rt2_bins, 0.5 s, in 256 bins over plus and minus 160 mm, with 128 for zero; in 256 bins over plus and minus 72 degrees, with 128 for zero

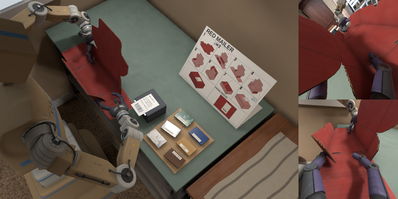R 378 -4 792, 8 97 -24, 100 -8 0, 68, tips 0 -66 147, 0 18 148. L 452 253 813, -8 -95 -31, -75 26 -61, 69, tips 0 62 149, 0 -23 148. Base. Camera 127 -764 1985, 29 45 -84, 84 -54 0

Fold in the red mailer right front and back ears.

0 128 128 128 128 128 128 150 128 139 128 128 128 128 128 128 128 128 128 128 68 128 133 125 128 128 128 128 128 128
